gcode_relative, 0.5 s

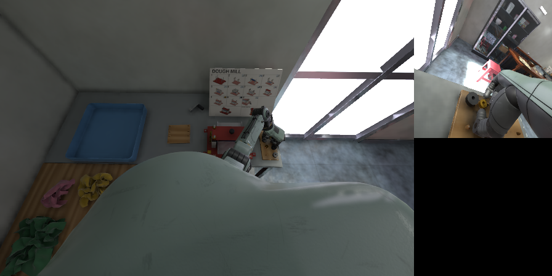R 367 -548 809, -3 -2 -100, -65 -76 4, 17, tips 22 31 128, 23 82 130, 8 53 90, -13 48 79. Base. Camera 89 -21 1699, 43 -16 -89, -34 -94 0

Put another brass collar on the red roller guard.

G91 G1 X0.0 Y0.0 Z0.0 A0.0 B0.0 C0.0 S3.5
M100 (thumb) 0.9 9.1 -2.4
M100 (index) 1.6 -8.7 -2.2
M100 (middle) 0.0 0.0 -8.0
M100 (ring) 0.0 0.5 -6.0
